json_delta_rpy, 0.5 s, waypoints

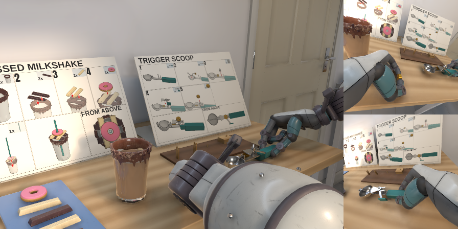R 679 133 21, 9 69 -72, 99 -13 -1, 8, tips 22 38 153, 24 77 155, 9 55 78. L 656 432 2, 3 -74 -67, -100 -5 1, 6, tips 25 -39 132, 27 -75 134, 9 -54 86. Camera 223 967 396, 70 -66 -29, -68 -73 2

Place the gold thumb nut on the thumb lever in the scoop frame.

{"right": {"position": {"x": 0.1, "y": 0.2, "z": -2.6}, "grip": 0.00, "thumb": {"thumb_x": 4.5, "thumb_y": 32.9, "thumb_z": -12.9}, "index": {"index_x": 5.9, "index_y": -31.2, "index_z": -13.5}, "middle": {"middle_x": 0.0, "middle_y": -0.8, "middle_z": 0.5}}, "left": {"position": {"x": 2.6, "y": -4.6, "z": 13.9}, "rotation": {"roll": 3.0, "pitch": -0.1, "yaw": -0.5}, "grip": 0.00, "thumb": {"thumb_x": -0.2, "thumb_y": -3.1, "thumb_z": -0.8}, "index": {"index_x": -0.2, "index_y": 2.8, "index_z": -0.7}, "middle": {"middle_x": 0.0, "middle_y": 0.0, "middle_z": -6.3}}}
